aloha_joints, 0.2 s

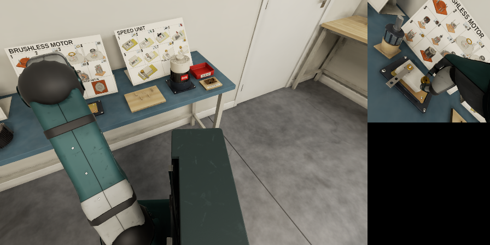R joints 59 33 87 22 0, 408 -557 87, 0 -1 -100, 52 -86 1, 9, tips 15 31 124, 16 64 126, 7 45 62. Torso joints 490. Base. Head -92 48. Camera -63 94 641, -2 -67 -74, -100 4 0
[1.035, 0.572, 1.522, 0.390, -0.006, 0.09, 0.015, 0.031, 0.124, 0.016, 0.064, 0.126, 0.007, 0.045, 0.062, 0.490, 0.000, 0.000, 0.000, -1.607, 0.836]

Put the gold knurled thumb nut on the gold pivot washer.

[0.972, 0.617, 1.448, 0.413, -0.001, 0.00, 0.016, 0.045, 0.120, 0.018, 0.049, 0.121, 0.007, 0.045, 0.063, 0.490, 0.000, 0.000, 0.000, -1.605, 0.837]
